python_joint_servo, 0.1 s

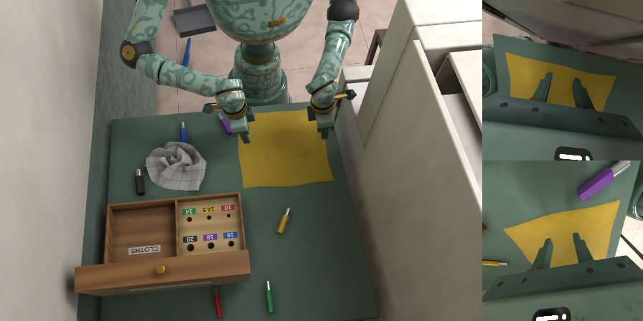R joints 24 41 -48 105 77 -94 2, 372 -200 938, 7 19 -98, -95 32 0, 40. L joints 34 -7 -42 65 50 -121 -27, 446 29 931, 4 14 -99, 95 -32 -1, 40. Torso joints 508. Base. Camera 1073 -476 2086, -47 17 -87, 38 93 -2
right.servo_j([0.417, 0.723, -0.843, 1.840, 1.343, -1.641, 0.040])
right.gripper.move(0.040)
left.servo_j([0.601, -0.126, -0.736, 1.133, 0.880, -2.116, -0.467])
left.gripper.move(0.040)
torso.move(0.508)
base.move(0.000, 0.000, 0.000)

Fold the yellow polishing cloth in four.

right.servo_j([0.414, 0.721, -0.843, 1.833, 1.338, -1.634, 0.033])
left.servo_j([0.603, -0.126, -0.740, 1.123, 0.876, -2.102, -0.472])
base.move(0.000, 0.000, 0.001)
